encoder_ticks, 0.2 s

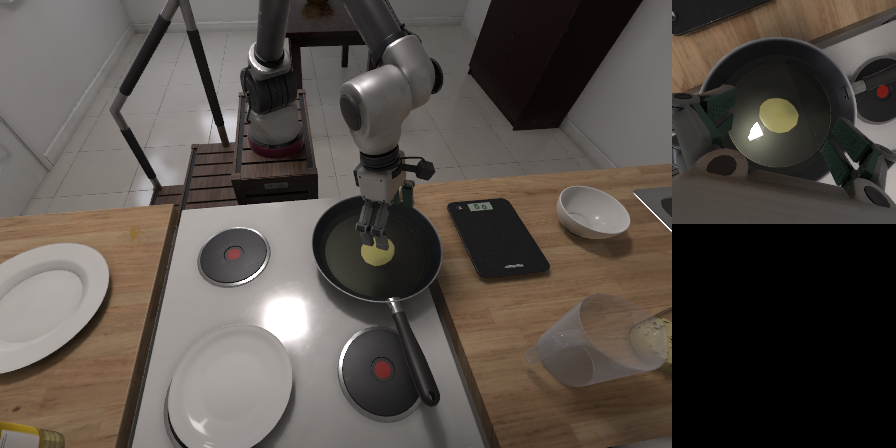R joints 62 18 103 9 45 150, 489 -603 123, 22 -17 -96, -62 -79 0, 112. Camera 318 -975 609, 11 62 -78, 99 -14 3
2757,2250,3222,2152,2555,3757,112

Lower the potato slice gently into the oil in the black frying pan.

2789,2182,3272,2245,2495,3660,112
